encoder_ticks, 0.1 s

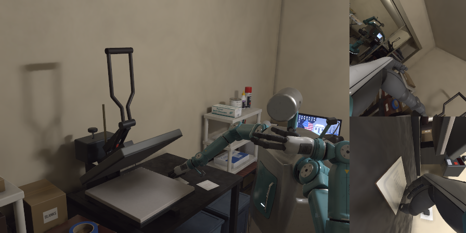R joints 31 79 -68 85 -22 -19 64, 452 -601 15, 34 -60 -72, 91 41 9, 25, tips 15 27 125, 21 67 125, 4 67 126. L joints 33 60 57 144 85 -88 121, 271 334 596, 64 -76 12, -76 -65 -3, 96, tips 15 12 123, 21 -106 124, 4 -106 125. Torso joints 529. Camera 641 1216 880, -10 -96 -25, -99 10 1
2395,2950,1274,3012,1793,1833,2776,25,15,27,125,21,67,125,4,67,126,2422,2733,2696,3682,3018,1045,3427,96,15,12,123,21,-106,124,4,-106,125,529

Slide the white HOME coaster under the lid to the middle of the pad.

2383,2971,1253,3136,1844,1714,2741,25,15,27,125,21,68,125,4,67,126,2422,2734,2695,3682,3018,1046,3428,96,15,12,123,21,-106,124,4,-106,125,528
